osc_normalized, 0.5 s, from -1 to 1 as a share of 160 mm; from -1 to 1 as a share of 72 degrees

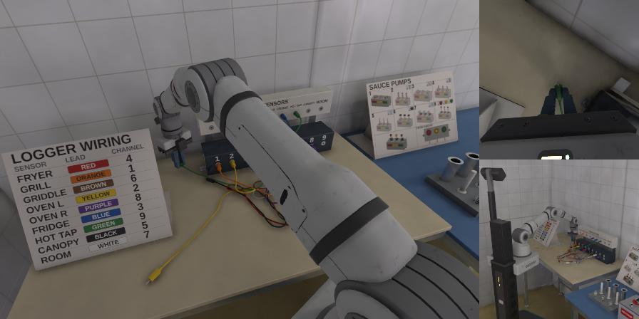R 786 -66 42, 3 1 -100, 18 -98 0, 14. Base. Camera 70 199 568, 65 -49 -58, -63 -78 -5

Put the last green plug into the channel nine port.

[-0.329, 0.050, 0.493, 0.005, -0.001, -0.072, 1.00, 0.000, 0.000, 0.000]
